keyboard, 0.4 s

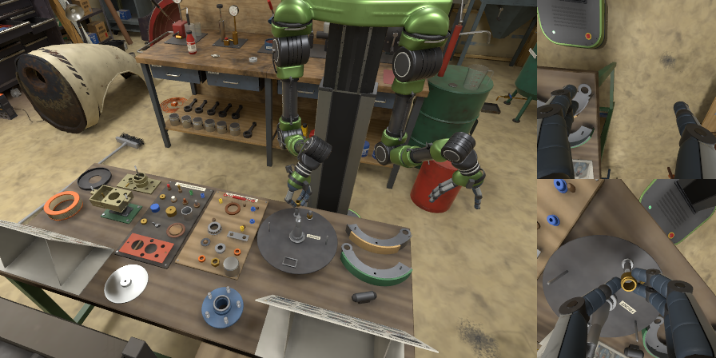R 98 879 814, 0 100 -1, 84 1 54, 12, tips 0 -15 145, 12 15 146, -12 15 147. L 652 826 764, 0 100 0, 96 0 -29, 126, tips 0 75 145, 12 -74 147, -12 -74 147. Base. Camera 998, -1 68 73, 100 1 0

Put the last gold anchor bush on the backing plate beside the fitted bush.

R> a1 f9 s1 i1 l2 x12 middle 0 -1 -1
